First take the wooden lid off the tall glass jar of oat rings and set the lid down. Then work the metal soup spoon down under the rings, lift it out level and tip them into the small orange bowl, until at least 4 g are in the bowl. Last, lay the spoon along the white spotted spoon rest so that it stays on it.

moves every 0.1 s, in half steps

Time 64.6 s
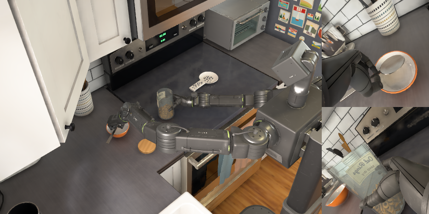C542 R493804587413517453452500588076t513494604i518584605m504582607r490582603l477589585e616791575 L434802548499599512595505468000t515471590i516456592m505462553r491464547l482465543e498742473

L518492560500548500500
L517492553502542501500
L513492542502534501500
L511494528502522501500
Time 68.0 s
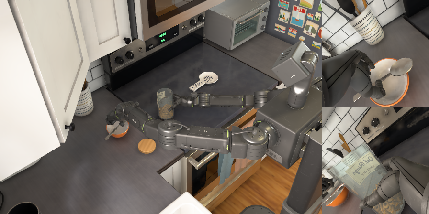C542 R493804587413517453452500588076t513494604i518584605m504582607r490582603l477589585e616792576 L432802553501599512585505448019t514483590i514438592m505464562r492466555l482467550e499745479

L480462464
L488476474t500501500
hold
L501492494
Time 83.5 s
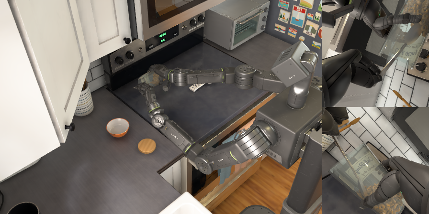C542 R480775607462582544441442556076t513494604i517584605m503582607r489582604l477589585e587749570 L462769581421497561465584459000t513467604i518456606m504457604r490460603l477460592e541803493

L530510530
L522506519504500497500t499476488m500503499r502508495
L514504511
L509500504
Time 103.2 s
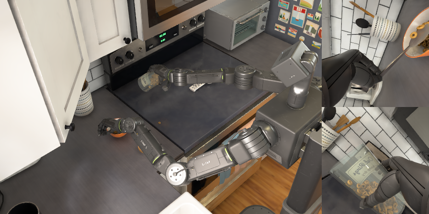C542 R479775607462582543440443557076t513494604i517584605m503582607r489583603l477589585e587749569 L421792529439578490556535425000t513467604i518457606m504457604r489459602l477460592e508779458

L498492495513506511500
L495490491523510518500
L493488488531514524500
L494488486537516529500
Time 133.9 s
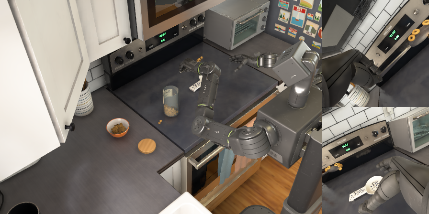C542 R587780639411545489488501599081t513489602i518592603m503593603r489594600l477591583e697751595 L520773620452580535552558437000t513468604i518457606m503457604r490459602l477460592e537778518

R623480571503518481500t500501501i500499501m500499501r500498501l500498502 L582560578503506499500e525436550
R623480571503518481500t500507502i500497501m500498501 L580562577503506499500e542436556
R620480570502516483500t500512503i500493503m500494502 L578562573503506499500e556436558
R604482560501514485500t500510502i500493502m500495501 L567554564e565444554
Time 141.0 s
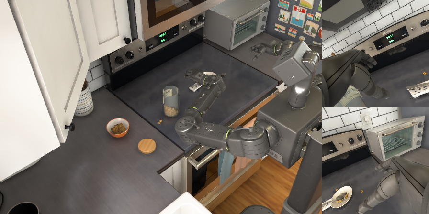C542 R614777657418557501501500600081t512488603i517586605m503590605r489591602l477589585e708741586 L531779607484579559570551450068t512501605i518421606m503421605r490420602l477420590e516769504

L446468387525498452500t500504500i500496500m500496500r500496500l500496498e442522376
L441476389527498453500t500503500i500497500m500496500r500496500e449520368
L435484391527498453500t500503500i500496500m500496500r500496500l500497498
L430492392527498453500t500503500m500496500r500497500l499497498
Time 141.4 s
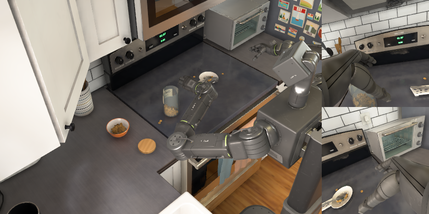C542 R614777656418557501501500600081t512488603i517586605m503590605r489591602l477589585e708741586 L523775591502572569581539457078t512506605i518415606m503416605r490415602l477417589e508772485

L425500394527500453500t500503499i500497499m500497500r500497500l499496498
L423506398527500453500t500503499i500498499m500497500r500497500l499495498
L424514409527500453500t500504499i500497499m500497500r500496500l499495497e491494358
L425520421526498455500
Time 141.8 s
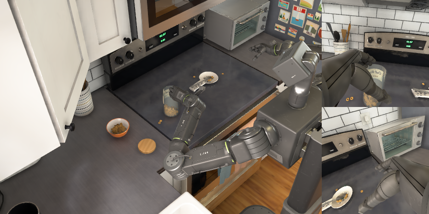C542 R614777656418557501501500600081t512488603i517586605m503590605r489591602l477589585e708741586 L512775576518559579589524462081t512509604i518412605m503412605r490411602l476413586e505774462

L424534441523498458500r500499500
L420548459519498465500l501500500
L420562481518498469500
L422572495516498472500
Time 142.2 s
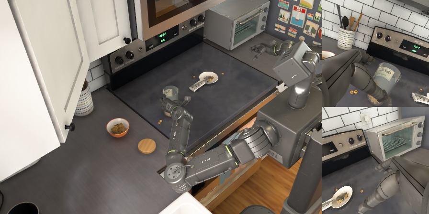C542 R614777656418557501501500600081t512488603i517586605m503590605r489591602l477589585e708741587 L501781569528545585593509464081t512511603i518411604m503411605r490410602l477412586e506773449

L433568505514500476500
L447556508511498481500
L465536503l499500500
hold
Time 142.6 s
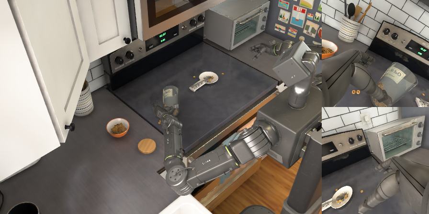C542 R614777657418557501501500600081t512488603i517586605m503590605r489591602l477589585e708741586 L492790571533535588594501465081t512511603i518411604m503411605r490410602l477413586e508777449

hold
hold
Ll501500500
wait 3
L503498499
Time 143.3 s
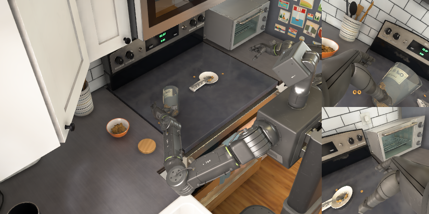C542 R614777656418557501501500600081t512488603i517586605m503590605r489591602l477589585e708741586 L491791570532535588594500465081t512511603i518411604m503411605r490410602l477413586e508777449

hold
hold
Ll499499500
L501500498
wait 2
Li500499500
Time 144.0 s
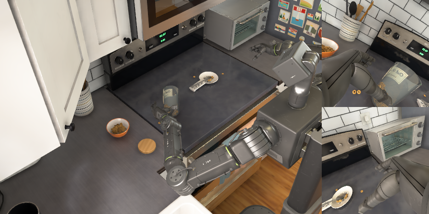C542 R614777656418557501501500600081t512488603i517586605m503590605r489591602l477589585e708741586 L491791571532535588594500465081t512511603i518411604m503411605r490410602l476412586e508778450

Lt500505498i500493497m500496498r500498499
Lt499513494i500486492m500489494r500492496l500496497
Lt500517489i500484489m500483489r500485491l500492494
Lt500515489i500485488m500483488r500484489l499486488
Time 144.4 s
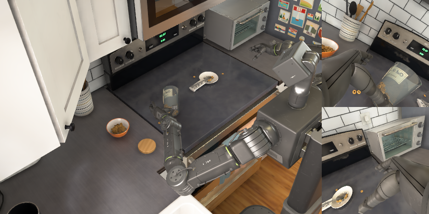C542 R614777656418557501501500600081t512488603i517586605m503590605r489591602l477589585e708741586 L491791571532535588594500465081t512525596i518397597m503397598r489399596l476408583e508778450

Lt500509491i500492492r500490492l498485486
Lt500504495i500495495r500493494
Lr500496496
Lt501501499r500497497l499498497
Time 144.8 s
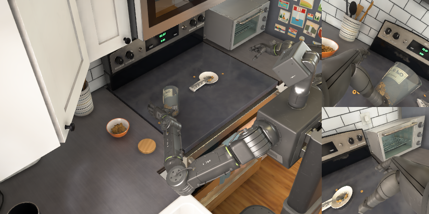C542 R614777656418557501501500600081t512488603i517586605m503590605r489591602l477589585e708741586 L491791571532535588594500465081t512531589i518390590m503390591r489390589l474396571e508778450

L503502504t501500500r500499499l500499499
L506508514
L515518529t500498501i500501501m500501501r500501501l500500499
L520530545t500494504i500504502m500503501l500500501
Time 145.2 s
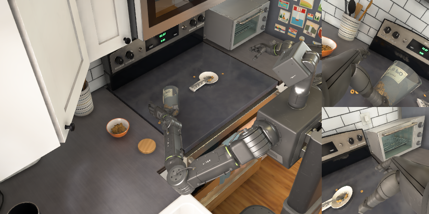C542 R614777656418557501501500600081t512488603i517586605m503590605r489591602l477589585e708741586 L492792573532535588594501465081t513530590i518391590m503390592r489390588l474396571e509779451

L526538557t500499501i500501500m500501500r500502502l500501501e516536559
L529540563t500494505i500504502m500503501
L528536561t500501500i500500501m500501502r500502502
L526530555t500499501i500499500m501500500r500503502l501502503
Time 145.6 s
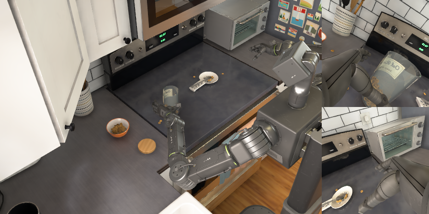C542 R614777657418557501501500600081t512488603i517586605m503590605r489591602l477589585e708741586 L496798582533535588594501465081t513526593i518394592m503393593r489392590l474396571e511785460

L523526549t500494504i500503502m500502501r500505504l501504504
L520520545500500500500t500498502i500503503m500504503r500504503l501502502
L518518540t500498502i500504504r500503503l501503503
L516512532i500503503m500504504r500502501
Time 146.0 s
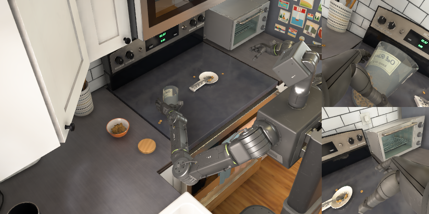C542 R614777657418557501501500600081t512488603i517586605m503590605r489591602l477589585e708741586 L499802590533535588594500465081t513524595i518396595m503396596r490396594l476400575e514788468

L511508523t500498501i500502501m500501500
L505504512t500488506i500507503m500504501
Lt499500500i500501500m501500500
Lt500495503i500505503m500503502
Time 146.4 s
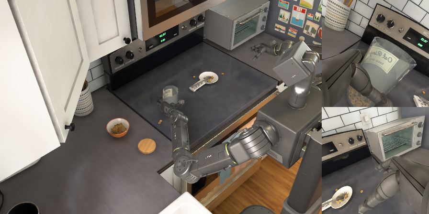C542 R614777657418557501501500600081t512488603i517586605m503590605r489591602l477589585e708741586 L500803593533535588594500465081t512519598i518401597m504398597r490398594l476401577e516790471

Lt500494503i500505503m500503502r500506504l500505505
Lt501490504i500507503m500504502r500506505l500506505
Lt500505498i500498500m500500501r500501501l500501501
Lt500508496i500501502m500504504r500503502l500503502
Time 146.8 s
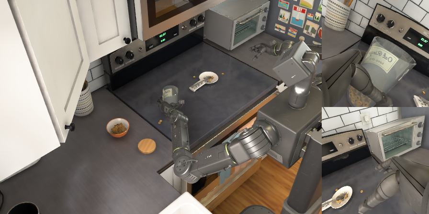C542 R614777657418557501501500600081t512488603i517586605m503590605r489591602l477589585e708741586 L500803593533535588594500465081t513515600i518404600m503401599r490402598l476405580e516790471

Li500507505m500510506r500508504l500507505
Li500512506m500512506r500512505l501510507
Li500501500m500512503r500512503l501510506
Li500497498m500511501r500511501l501508504
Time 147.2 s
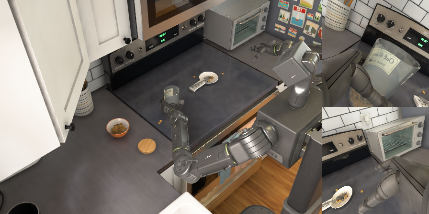C542 R614777657418557501501500600081t512488603i517586605m503590605r489591602l477589585e708741586 L500803593533535588594500465081t513521597i518411604m504415605r490415602l477416587e516790471

Lm500511500r500511500l500505503
Lt500489505i500508503m500500501r500502500l500501501
Lt501476508i500516504m500501501r500499500
Lt501468507i499520503m500504500r500499500
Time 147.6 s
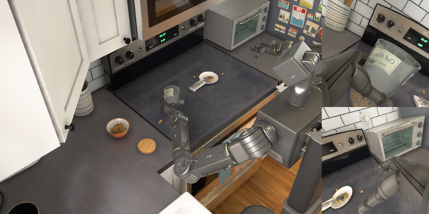C542 R614777657418557501501500600081t512488603i517586605m503590605r489591602l477589585e708741586 L500803593533535588594500465081t513514601i518416606m504419606r490419602l477418589e516790471

Lt501472505i499518502r500504500
Lt501476504i499519503m500507500
Lr500502500
Lt499478503m500507500r500499500
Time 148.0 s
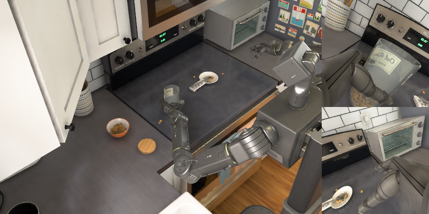C542 R614777657418557501501500600081t512488603i517586605m503590605r489591602l477589585e708741586 L500803593533535588594501465079t515510603i518417606m504420606r490421602l477418589e516790471

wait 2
Lt497479502r500501500
hold
L498500495
hold
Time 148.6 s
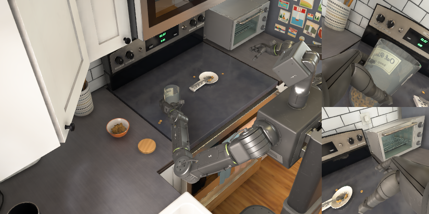C542 R614777657418557501501500600081t512488603i517586605m503590605r489591602l477589585e708741586 L500803593533534588594501465079t514510603i518417606m504420606r490420602l477418589e516790471

Lt497480502i500519502
hold
hold
L499486497t496481502m500508500
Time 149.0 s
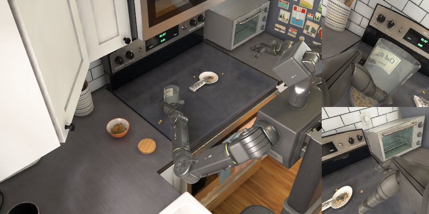C542 R614777657418557501501500600081t512488603i517586605m503590605r489591602l477589585e708741586 L500803593533535588594500465078t514510603i518418606m504419606r490420602l477418589e516790471

L499472497
L500452496
L497438492t497483502r500504501
L492436476500494500500e477472482
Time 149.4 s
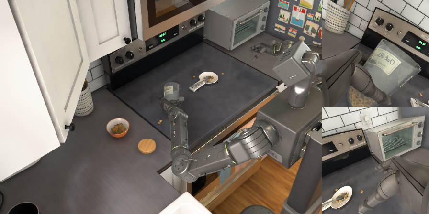C542 R614777657418557501501500600081t512488603i517586605m503590605r489591602l477589585e708741586 L500798593533535588594500465078t511509603i518418606m503419606r489419602l477418589e514788471

L481442457500488500500e482480469
L468460429502480501500t499483502i499517502r501505501e491494445
L455478405502472501500e501504425
L446490387502466501500e506508410
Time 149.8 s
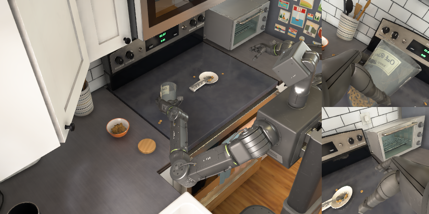C542 R614777657418557501501500600081t512488603i517586605m503590605r489591602l477589585e708741586 L495791582523535591597501476079t511510603i518418606m503419606r490420602l477418589e512786464

L442496378500462500500t500483502r500505501e511506405
L441498375501462498500e513500406
L440498373500462500500e514494407
L441498375502462501500e513488409
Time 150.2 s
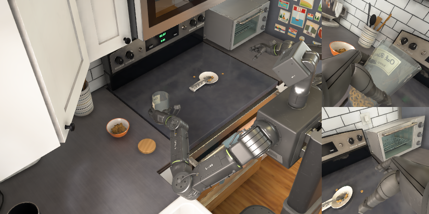C542 R614777656418557501501500600081t512488603i517586605m503590605r489591602l477589585e708741586 L485790564505535594600500495079t512510603i518418606m503419606r489420603l477418589e514786449

L439498374502462501500e514482411
L441500375502462501500t500483502i499518502e514476416
L441500375500460500500e514470418
L441500375500460500500e515468423
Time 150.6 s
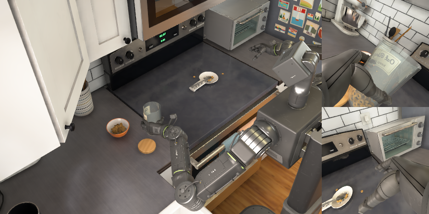C542 R614777656418557501501500600081t512488603i517586605m503590605r489591602l477589585e708741586 L476791545486534593599500515079t513510603i518418606m503419606r489420603l477418589e516782435

L441500375500460500500e526484428
L440500377502462501500e541502435
L440500377502462501500e552518443
L439500374500460500500e553522450
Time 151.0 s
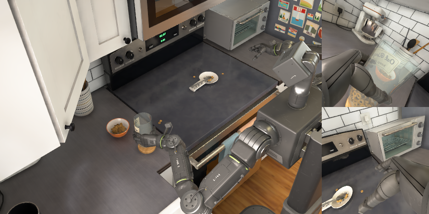C542 R614777656418557501501500600081t512488603i517586605m503590605r489591602l477589585e708741587 L466790527468534589594500534079t513510603i517418606m503419606r489420603l477418589e521781425

L439500374500460500500e556528458
L439500374500460500500e555530465
L439500374499460502500e549522468
L439502374499458502500e541512471
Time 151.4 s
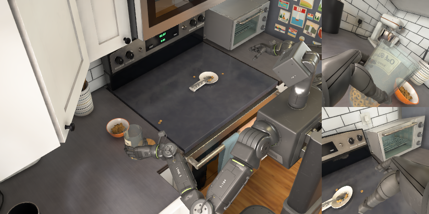C542 R614777656418557501501500600081t512488603i517586605m503590605r489591602l477589585e708741587 L457790508451534580586500552079t513510603i517418606m503419606r489420603l477418589e529784418

L439502374500458500500e536506473
L439502374500458500500e529502476
L440502377500460500500e525504481
L447510390500464500500e521508488
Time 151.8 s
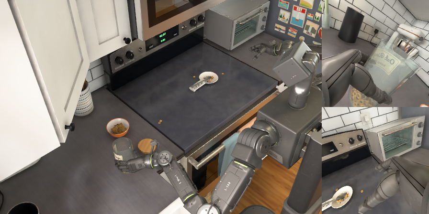C542 R614777656418557501501500600081t512488603i517586605m503590605r489591602l477589585e708741587 L447791489436534569573500568079t513510603i517418606m503419606r489420603l477418589e534784414

L455522409500470500500e526526502
L471538437500480500500e532542516
L483552463e532548522
L494556481t498482502i499517502m501508501e528540520
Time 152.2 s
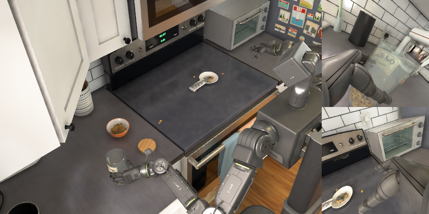C542 R614777656418557501501500600081t512488603i517586605m503590605r489591602l477589585e708741587 L442796480429534562566500575079t513510603i517418606m503420606r489420603l477418589e538789415

L500552491e521530517
L503540495e514520511
L502526496e509512509
L501514498500498500500e504508506
